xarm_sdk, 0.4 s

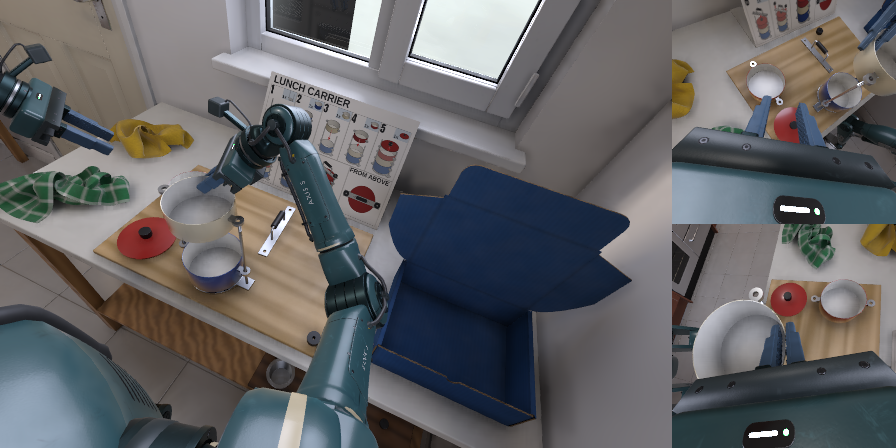R 489 35 964, -8 71 -70, 99 11 0, 8. L 527 247 983, 37 -60 -71, -85 -52 0, 36. Base. Camera 74 -215 1387, 67 -1 -74, 15 -98 14
right.set_servo_cartesian([489.3, 35.3, 964.3, -179.9, -45.4, 96.2])
right.set_gripper_position(58)
left.set_servo_cartesian([527.4, 247.5, 983.1, -179.6, -44.9, -58.8])
left.set_gripper_position(277)
base.move(0.0, 0.0, 0.0)

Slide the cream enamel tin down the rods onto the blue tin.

right.set_servo_cartesian([488.9, 33.7, 955.5, -179.9, -45.4, 96.7])
right.set_gripper_position(0)
left.set_servo_cartesian([527.3, 247.5, 983.2, -179.6, -44.9, -58.8])
